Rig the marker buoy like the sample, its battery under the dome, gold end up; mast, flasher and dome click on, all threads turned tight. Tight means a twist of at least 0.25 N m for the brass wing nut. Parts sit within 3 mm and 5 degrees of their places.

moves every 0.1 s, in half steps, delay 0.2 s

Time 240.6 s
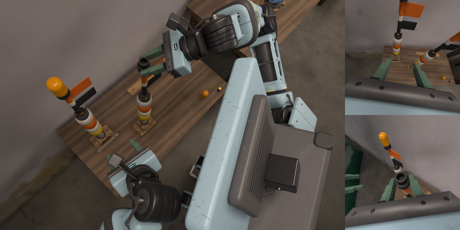C570 R493620326419558491489500599035e587624377 L482639271457571556580501560060e473644184

R500510500
R500510500
R500510500
R500510500
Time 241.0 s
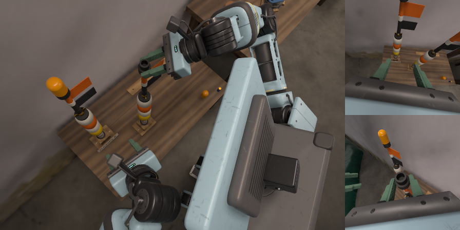C570 R493622326419558491489500599035e587626378 L482640271457571556580500560060e473644184

hold
hold
hold
R500508500e506496500
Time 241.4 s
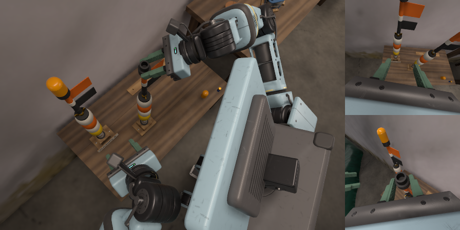C570 R493624326419558491489500599035e588626378 L482640271457571556580500560060e473644184

R500516498
R500518498500500498500
R500518500500500496500
R498526502501500492500
R498532502501500490500
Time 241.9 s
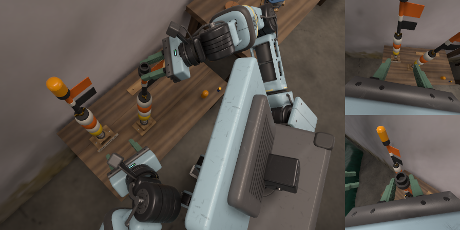C570 R493626325418557491489500599035e588626378 L482639271457571556580500560060e473644184

hold
hold
hold
R496524502501500492500
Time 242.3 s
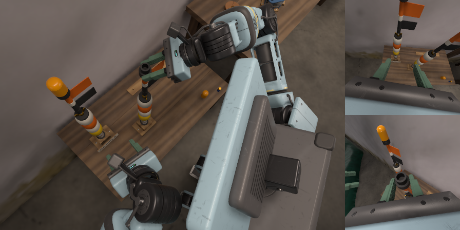C570 R494626325419557491489500599035e589627378 L482639271457571556580500560060e473644184

R496516502500500494500
R496508502500500496500
R498500500500500498500
R500498500500500500500
R500496500
hold
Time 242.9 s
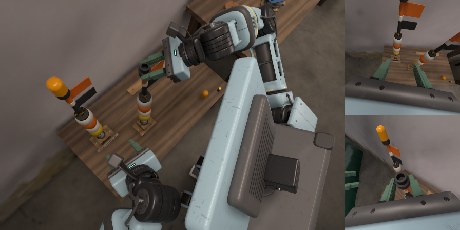C570 R493626325419557491489500599035e588627378 L482640271457571556580500560060e473644184

hold
R500498500
R502500500500500500515
hold
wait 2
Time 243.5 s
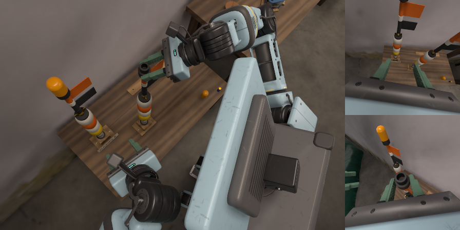C570 R493626325419557490489500599043e588627378 L482639271457571556580500560060e473644184

R504502500
R524496504
R549492512
R563492539502506496500
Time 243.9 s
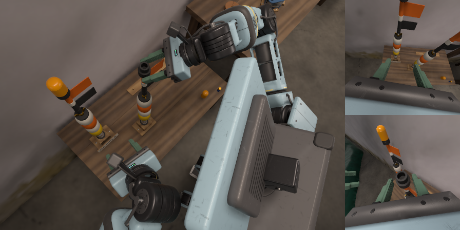C570 R494626325419558491489500599050e589627378 L482640271457571556580500560060e473644184

R567498571507516490500e565504515
R560504592507522486500e565506513
R551512604507524484483
R546516608509526483500e537524511
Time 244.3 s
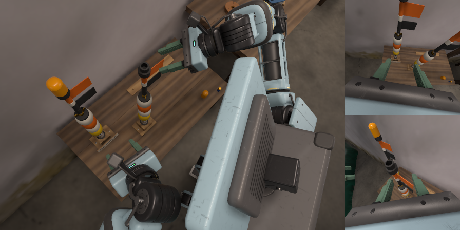C570 R507625336421561498496498600050e599628381 L482639271457571556580500560060e473644184

R546520608509526483500
R549522606509526483500
R551526604509528483500
R553534602509528481500
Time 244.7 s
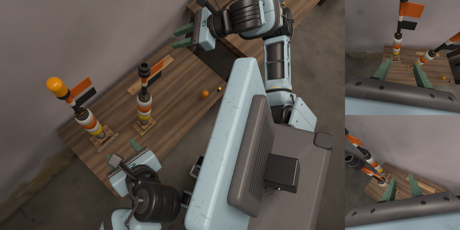C570 R518628359430569516514491599033e609632384 L481640271457571556580500560060e473644184

R553540600509530481500
R555546594509530481500
R556552590511530483500
R556560584511530483500e542522499
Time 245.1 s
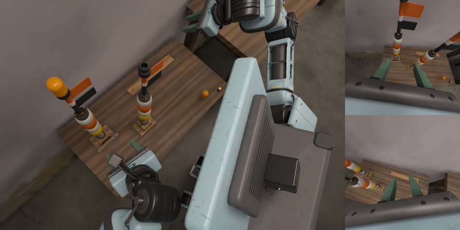C570 R529636380445577534532482593033e617637385 L482640271457571556580500560060e473644184

R557566576509530483500
R555572566509534491500
R554582558508540499500
R553588548510540503500
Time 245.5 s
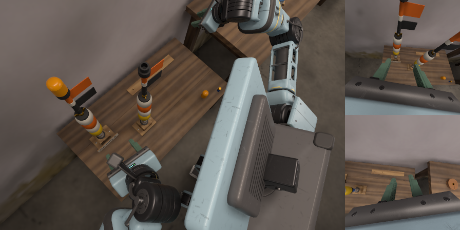C570 R540648396462579548547472584033e626642385 L482640271457571556580500560060e473644184

R549594538508538503500
R544598525508536503500
R543600515508534503500
R540602505506532502500
